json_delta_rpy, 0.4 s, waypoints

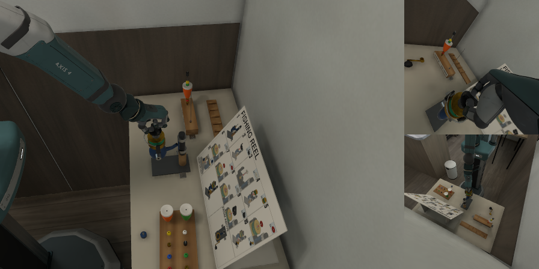R 516 208 209, 0 -1 -100, 92 40 0, 0, tips 18 35 106, 19 54 108, 7 45 63. Base. Camera 556 -442 973, 11 63 -77, 99 -12 4

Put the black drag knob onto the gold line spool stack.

{"arm": {"position": {"x": 2.0, "y": -0.2, "z": -12.0}, "rotation": {"roll": -2.4, "pitch": -0.5, "yaw": 3.6}, "thumb": {"thumb_x": 1.0, "thumb_y": 11.6, "thumb_z": -6.0}, "index": {"index_x": 3.0, "index_y": -12.9, "index_z": -8.9}, "middle": {"middle_x": 0.0, "middle_y": -0.8, "middle_z": 0.0}}, "base": {"forward": -0.1, "left": 0.0, "turn_left": 0.0}}
